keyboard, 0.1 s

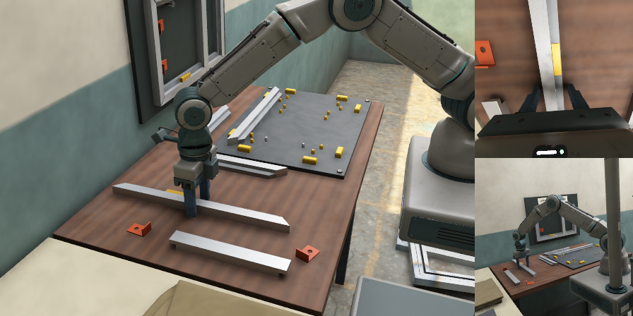R -90 573 809, 0 100 0, 37 0 93, 56. Camera 588, 0 50 87, 100 1 0

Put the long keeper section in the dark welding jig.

-
